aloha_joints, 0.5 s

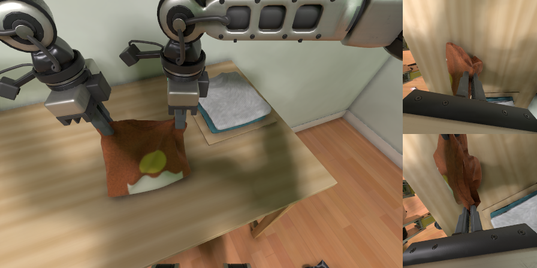R joints 95 12 -94 96 -84 80 -12, 394 45 954, -2 12 -99, 100 10 0, 6. L joints 124 51 -128 120 -74 65 154, 379 194 952, 1 -12 -99, 100 9 0, 8. Torso joints 397. Base. Head 0 52. Camera 115 0 1263, 62 0 -79, 0 -100 0
[2.159, 0.896, -2.243, 2.101, -1.297, 1.127, 2.690, 0.07, 1.660, 0.205, -1.636, 1.669, -1.460, 1.401, -0.215, 0.05, 0.397, 0.000, 0.000, 0.000, -0.001, 0.906]

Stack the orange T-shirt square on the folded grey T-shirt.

[2.078, 0.886, -2.204, 2.060, -1.341, 1.121, 2.687, 0.02, 1.633, 0.204, -1.656, 1.630, -1.484, 1.380, -0.253, 0.03, 0.396, 0.000, 0.000, 0.000, -0.002, 0.906]
